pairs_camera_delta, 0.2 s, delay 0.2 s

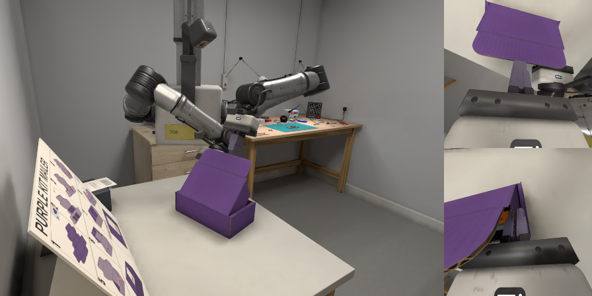R -75 94 862, -54 73 -42, -75 -19 64, 2. L 38 -1 803, -30 95 -6, -79 -21 58, 0. Base. Camera 437, 4 -96 -29

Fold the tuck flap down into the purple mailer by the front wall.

R: position x=+0 y=+0 z=+0 rotation rx=-0.2 ry=+0.0 rz=+0.0 grip=-2 | L: position x=-16 y=+9 z=-3 rotation rx=+2.3 ry=+0.8 rz=-1.9 | base forward=+0 left=+0 turn_left=+0.0
